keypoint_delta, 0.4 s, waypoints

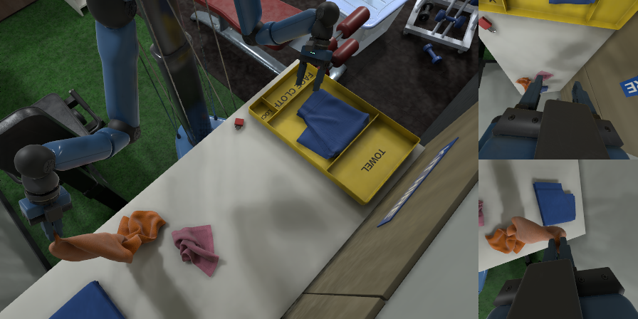R -513 760 139, -18 82 -55, -61 -53 -59, 10. L 206 848 661, -20 77 -60, 74 -29 -61, 60. Base. Camera 1206, -4 91 41, 100 4 0

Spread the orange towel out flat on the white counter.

R521457517495479468503478476 L500500500 B500500500
